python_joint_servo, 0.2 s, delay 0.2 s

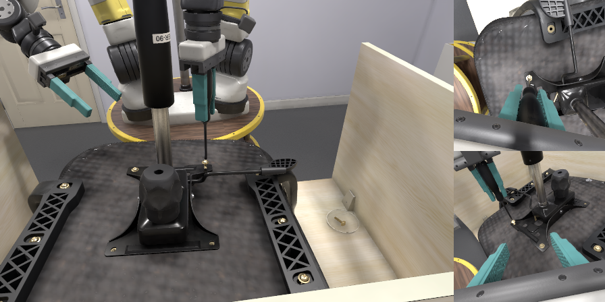R joints -15 -11 -45 137 51 55 -121, 434 -173 369, 47 68 -57, 82 -57 0, 74. L joints -30 9 -12 109 -7 61 84, 497 45 358, 6 -4 -100, 89 -46 7, 27. Camera 1071 21 645, -82 10 -56, 13 99 -2
right.servo_j([-0.253, -0.186, -0.788, 2.388, 0.895, 0.963, -2.109])
right.gripper.move(0.074)
left.servo_j([-0.521, 0.151, -0.201, 1.903, -0.116, 1.071, 1.467])
left.gripper.move(0.027)

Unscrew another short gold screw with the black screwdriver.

left.servo_j([-0.439, 0.157, -0.109, 1.892, -0.131, 1.083, 0.617])
left.gripper.move(0.000)
